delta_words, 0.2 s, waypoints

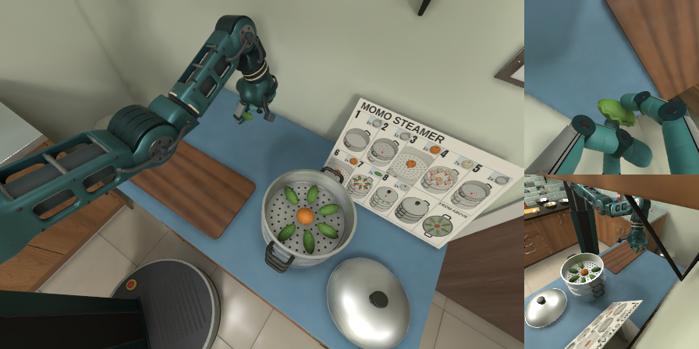R -36 515 486, -24 96 12, -96 -26 15, 31, tips 0 30 107, 18 10 152, -18 10 151. Base. Camera 739, 1 87 49, 100 -1 0

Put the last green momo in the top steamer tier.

R right 40 up 10 near 50 tipaway 0 close 15t500500499i494496498m506496497 B500500500
